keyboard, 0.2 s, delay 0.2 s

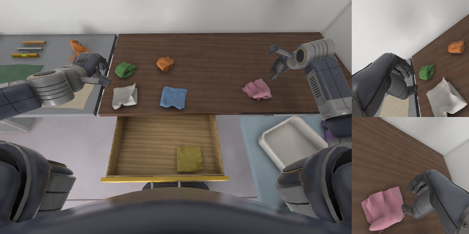R 450 505 477, 0 100 0, 43 0 90, 37, tips 15 21 124, 21 73 125, 4 73 125, -12 74 122, -27 76 109. L -269 411 393, -1 92 39, 1 39 -92, 24, tips 15 -27 124, 21 -66 125, 4 -67 125, -12 -67 121, -27 -68 109. Base. Head 0 63. Camera 1413, 0 89 45, 100 0 0

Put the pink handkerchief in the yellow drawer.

R> d3 f7 e7 x1 L> x1
